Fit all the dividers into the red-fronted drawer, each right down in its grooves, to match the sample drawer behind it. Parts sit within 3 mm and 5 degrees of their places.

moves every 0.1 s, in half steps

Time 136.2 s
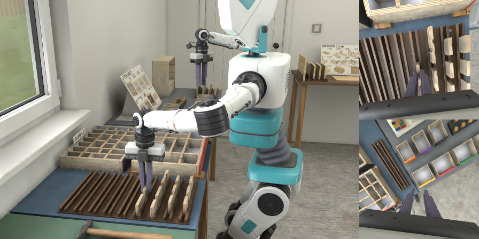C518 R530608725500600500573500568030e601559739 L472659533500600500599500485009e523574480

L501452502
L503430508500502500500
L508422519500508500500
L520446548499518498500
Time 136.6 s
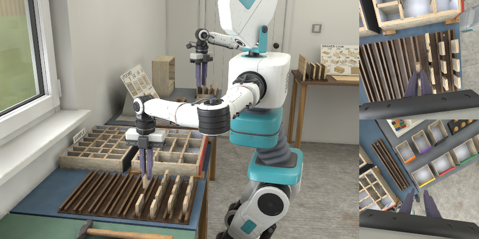C518 R530608725500600500573500568030e601559739 L473645535499600500598501482009e525573480

L531476578499528498500
Re500502500 L539494594500534500500e445494534
L543500599500536500500e438490541
L541498600502536499500
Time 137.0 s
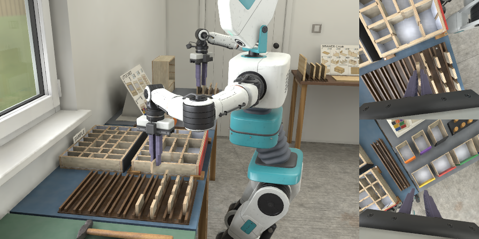C518 R530608725500600500573500568030e601559739 L481642554499600499591500459009e513572487

L543502602502536499500
L543502602502536499500
L541500600502536499500
L543500599502538499500e436496587
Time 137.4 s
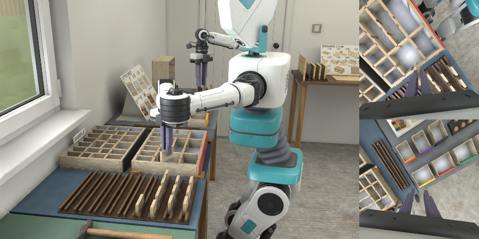C518 R530608725500600500573500568030e601559739 L490642577500600499576499435009e497572503

L543500599502538499500e444490596
L541500600503536500500
L541500600503536500500
L541498600502536499500
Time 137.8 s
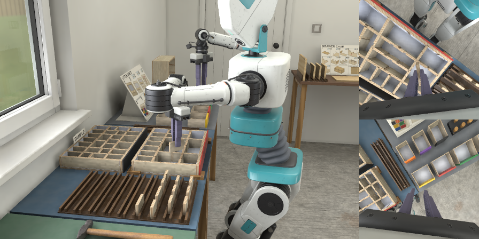C518 R530608725500600500573500568030e601559739 L499642599500600499554500416009e485571526

L541498600500536500500
L541500600501536502500
L541500600503536500500
L541500600502536499500
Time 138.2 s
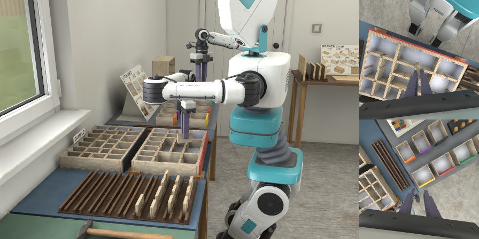C518 R530608725500600500573500568030e601559739 L507642619499600499532499405009e481572552

L541500600502536499500
L541500600503536500500
L540500598503536500500
L539506594503534500500
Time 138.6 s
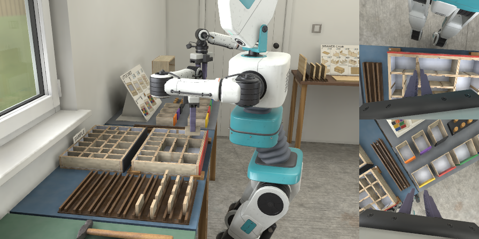C518 R530608725500600500573500568030e601559739 L516642641500600499505499400009e486572577

L535510582503530500500
L520512553503520500500
L506512523503508500500
L501508507
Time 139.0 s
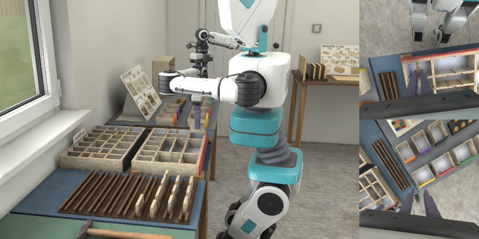C518 R530608725500600500573500568030e601559739 L523644657500600500486500401009e491574588

hold
L500500500500500500500
hold
L499500498
L499502498
L499508498
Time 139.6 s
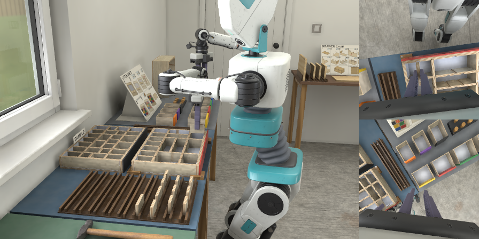C518 R530608725500600500573500568030e601559739 L522645657500600500485500401009e491574588

L499516498
L499520498
hold
L500504500
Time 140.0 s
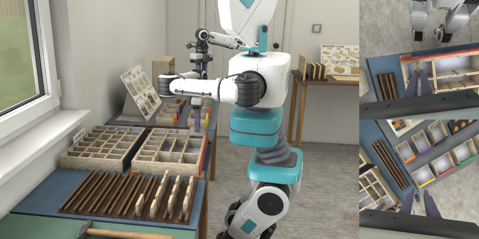C518 R530608725500600500573500568030e601559739 L522648656500600500486500401009e491576588

hold
hold
L499520498
L500540500
L500546500
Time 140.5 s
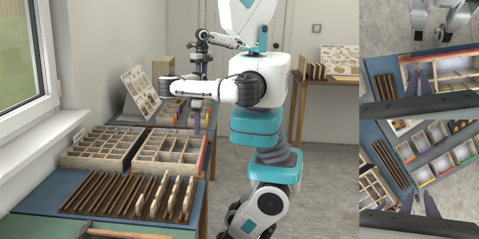C518 R530608725500600500573500568030e601559739 L522652656500600500486500401009e492578588

L500542500
L500524500
L500508500
hold
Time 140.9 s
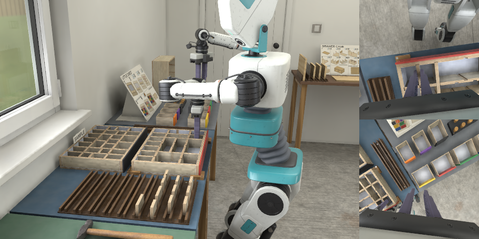C518 R530608725500600500573500568030e601559739 L522658656500600500485500401009e492581588

hold
L500500500500500500521
hold
hold
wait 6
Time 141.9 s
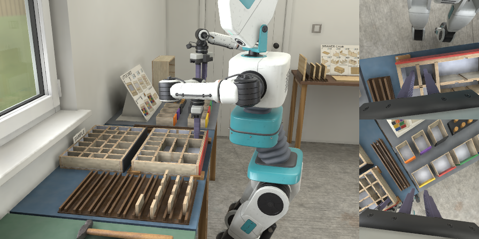C518 R530608725500600500573500568030e601559739 L522658656500600500486500401030e492581588

hold
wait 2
L500482500
L499464496
L493452482500496500500
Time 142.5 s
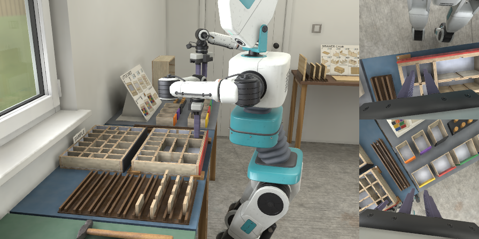C518 R530608725500600500573500568030e601559739 L522654656500600500485500401030e491579588

L486452463499488498500
L475470436499480498500
L467492414500474500500
L464500403498470501500
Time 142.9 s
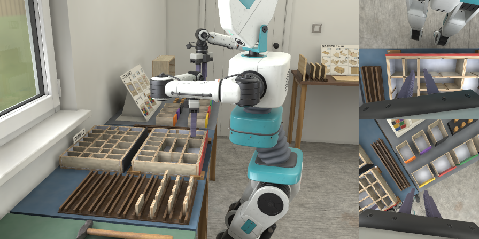C518 R530608725500600500573500568030e601559739 L517647643500600501500501400030e485575574

L463500402497470500500
L463500402499470498500
L462502400499470498500
L462502400497470500500e497492393
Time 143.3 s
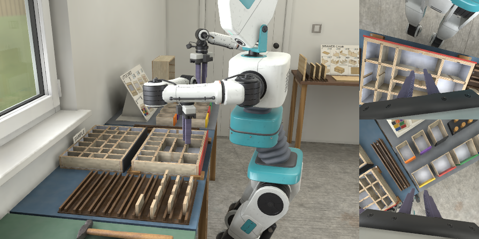C518 R530608725500600500573500568030e601559739 L508647618500600501526501403030e481574551

L463502402497470500500e505492391
L464500403497470500500e514496389
L463500402497470500500e524496389
L463500402498470501500e534492389
